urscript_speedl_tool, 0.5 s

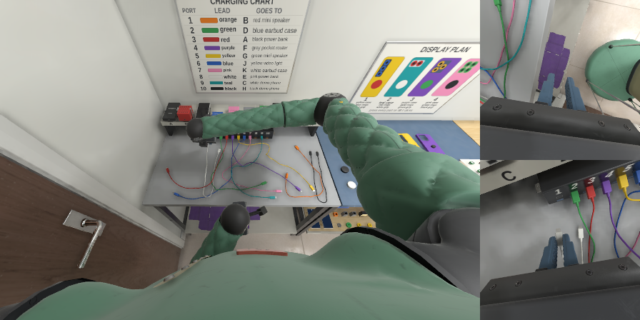R -165 664 586, 3 89 46, 100 0 -7, 12. L 14 705 209, 13 94 30, 6 30 -95, 21. Base. Head -9 54. Camera 1550, 0 82 58, 100 0 0

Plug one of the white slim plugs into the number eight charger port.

speedl(in_tool([0.039, -0.052, -0.175, -0.06, -0.13, 0.12]), a=5) # right
rq_move(255) # right
speedl(in_tool([-0.001, 0.000, 0.000, 0.00, 0.00, 0.00]), a=5) # left
rq_move(206) # left
set_base([0.000, 0.000, 0.000])
set_head([0.00, 0.00])
